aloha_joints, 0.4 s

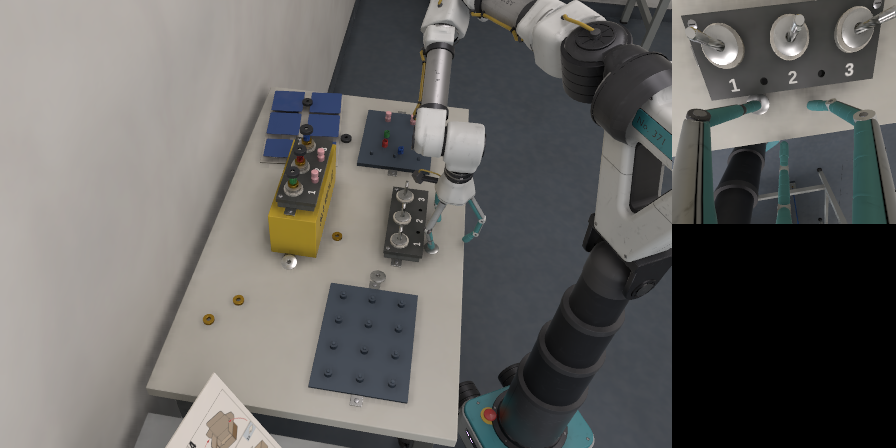R joints 68 87 -111 139 -126 69 38, 166 -316 18, -5 -6 -100, -92 -39 7, 80, tips 0 -46 200, 40 23 199, -40 23 199. Torso joints 481. Base. Camera 743 461 1063, -25 -63 -74, -94 35 2
[1.186, 1.518, -1.940, 2.427, -2.191, 1.205, 0.658, 0.46, 0.000, -0.046, 0.200, 0.040, 0.023, 0.199, -0.040, 0.023, 0.199, 0.481, 0.000, 0.000, 0.000]

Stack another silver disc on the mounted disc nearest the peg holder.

[1.163, 1.473, -1.948, 2.443, -2.231, 1.212, 0.739, 0.46, 0.000, -0.046, 0.199, 0.039, 0.023, 0.199, -0.040, 0.023, 0.200, 0.481, 0.000, 0.000, 0.000]
